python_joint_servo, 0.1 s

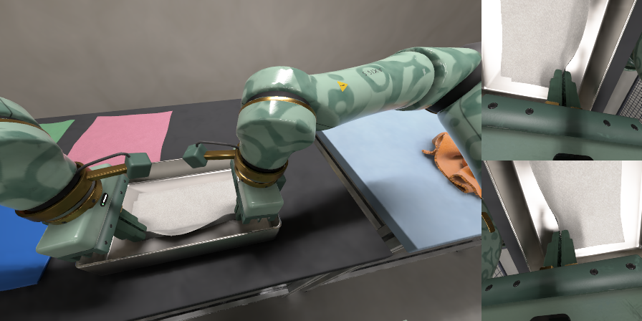R joints 117 30 -88 132 -110 95 -16, 376 -48 34, 0 18 -98, 100 0 0, 2. L joints 99 47 -69 140 -121 115 -36, 375 137 36, 0 -17 -99, -100 1 0, 2. Torso joints 164. Base. Camera 228 -16 343, 66 -14 -74, -20 -98 0
right.servo_j([2.039, 0.524, -1.539, 2.305, -1.928, 1.659, -0.281])
right.gripper.move(0.002)
left.servo_j([1.735, 0.822, -1.203, 2.442, -2.110, 2.015, -0.637])
left.gripper.move(0.002)
torso.move(0.164)
base.move(0.000, 0.000, 0.000)

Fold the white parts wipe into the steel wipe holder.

right.servo_j([2.030, 0.525, -1.547, 2.311, -1.941, 1.652, -0.275])
right.gripper.move(0.000)
left.servo_j([1.725, 0.826, -1.209, 2.449, -2.118, 2.007, -0.631])
left.gripper.move(0.000)
